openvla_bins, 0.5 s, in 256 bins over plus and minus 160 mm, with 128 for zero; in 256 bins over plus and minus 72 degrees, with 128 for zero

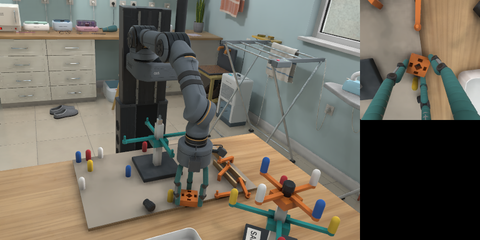R 28 242 943, -8 90 43, 85 29 -44, 64. Base. Camera 1467, 9 -90 -43

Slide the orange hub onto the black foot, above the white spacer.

129 113 121 128 128 128 115 128 128 128
